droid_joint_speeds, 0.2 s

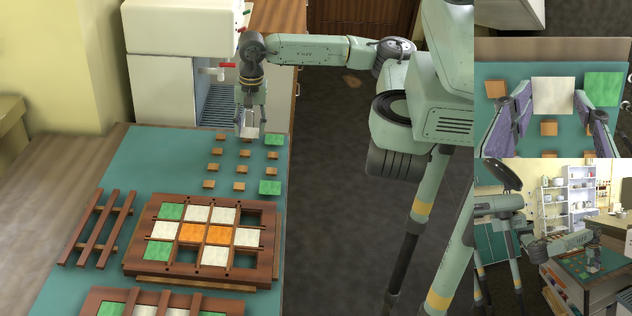R joints 97 95 -85 111 -84 93 -80, 571 -311 816, 0 0 -100, -100 -7 0, 54. Torso joints 583. Base. Camera 401 808 1557, 15 -79 -60, -98 -19 0

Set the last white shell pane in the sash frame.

[-0.09, -0.03, 0.11, 0.16, 0.03, 0.10, 0.26, 0.58, 0.012, 0.000, 0.000, 0.00]
